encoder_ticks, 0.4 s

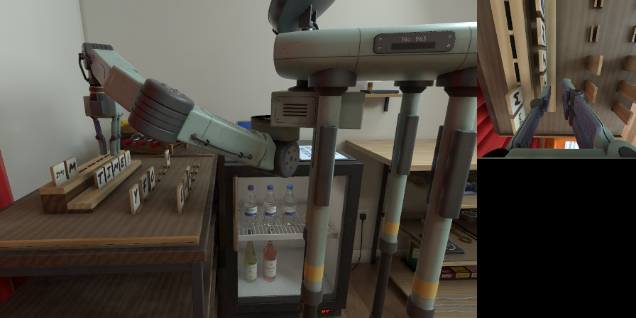R joints -64 111 69 96 66 107 34, 687 93 1028, 1 1 -100, -96 -29 -1, 20. Torso joints 594. Base. Camera 143 730 1200, 24 -94 -26, -97 -25 0
1323,3315,2838,3136,2803,3263,2434,20,594,0,0,2048

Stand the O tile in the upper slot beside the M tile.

1273,3302,2800,3333,2749,3213,2284,20,594,0,0,2048
